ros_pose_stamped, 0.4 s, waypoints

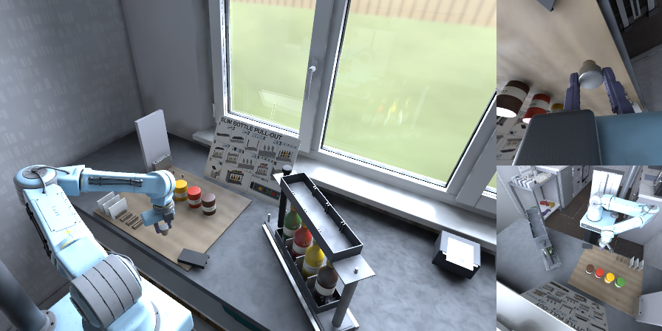R 383 188 91, 0 1 -100, -91 42 0, 32. Base. Camera -81 -438 886, 69 43 -58, 54 -84 1
pose: {position: {x: 0.3835, y: 0.1881, z: 0.0911}, orientation: {x: -0.541, y: 0.841, z: 0.002, w: 0.002}}
gripper: {position: 0.0316}
base: {forward: 0.0000, left: 0.0000, turn_left: 0.000}

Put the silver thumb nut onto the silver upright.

pose: {position: {x: 0.3843, y: 0.0886, z: 0.1492}, orientation: {x: -0.739, y: 0.674, z: 0.004, w: -0.002}}
gripper: {position: 0.0000}
base: {forward: 0.0000, left: 0.0001, turn_left: 0.000}
